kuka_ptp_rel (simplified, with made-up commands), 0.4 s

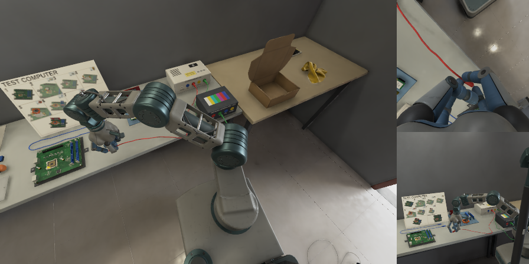R joints 10 -71 50 61 0 68 -40, 463 419 86, 0 0 -100, -21 98 0, 0, tips 0 28 121, 10 0 154, 0 45 157, -10 0 154. Torso joints 568. Base. Camera 9 143 728, 54 -16 -82, -28 -96 0

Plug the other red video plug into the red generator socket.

PTP_REL {A1 9.84, A2 -7.53, A3 -4.85, A4 4.56, A5 -5.08, A6 -4.43, A7 14.08}
SET_torso({t1 3.2})
